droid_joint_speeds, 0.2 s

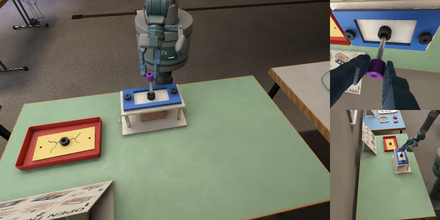R joints 9 21 141 0 -22 3, 522 -74 249, 64 -9 -76, 18 98 3, 29. Torso joints 251. Base. Camera 1069 -74 695, -64 5 -77, 7 100 1

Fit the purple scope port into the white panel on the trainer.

[-0.01, 0.14, 0.00, 0.02, -0.14, -0.01, 1.00, 0.000, 0.000, 0.000, 0.00]
